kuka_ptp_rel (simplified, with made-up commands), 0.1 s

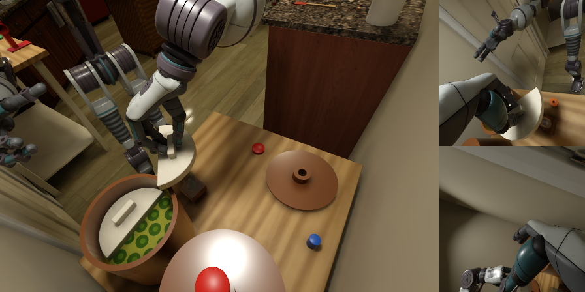R joints -30 13 18 138 88 -22 41, 411 -247 373, 56 80 21, 83 -54 -15, 119, tips 21 -14 152, 30 130 154, 6 130 155. L joints 65 27 -65 99 88 -77 -62, 576 -63 264, 16 -3 -99, 50 86 6, 10, tips 22 -42 153, 35 -71 154, 9 -73 154. Torso joints 568. Base. Camera 916 -162 628, -52 36 -77, 67 74 -11

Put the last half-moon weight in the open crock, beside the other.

L: PTP_REL {A1 1.08, A2 -2.47, A3 -0.36, A4 -3.28, A5 1.38, A6 -1.93, A7 -4.08}
L: GRIP(0.0)
